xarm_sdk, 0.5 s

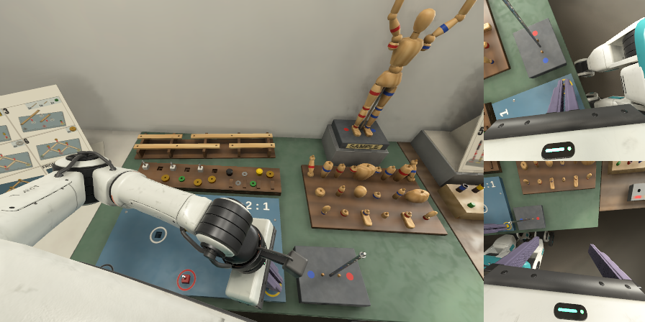R 279 -342 300, 0 0 -100, 0 -100 0, 128. L 241 -26 62, 0 -39 -92, -100 1 0, 5. Base. Head 16 50. Camera 143 22 565, 62 18 -76, 28 -96 0
right.set_servo_cartesian([279.3, -341.8, 299.8, 180.0, -0.1, 0.0])
right.set_gripper_position(850)
left.set_servo_cartesian([241.2, -25.8, 62.2, -179.8, -22.6, -90.4])
left.set_gripper_position(31)
base.move(0.0, 0.0, 0.0)
head.move(16.1, 49.8)

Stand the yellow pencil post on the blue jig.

right.set_servo_cartesian([280.1, -342.0, 299.6, 180.0, 0.0, 0.0])
left.set_servo_cartesian([241.4, -24.7, 59.3, -180.0, -22.0, -84.2])
left.set_gripper_position(0)
base.move(-0.1, -0.1, 0.0)
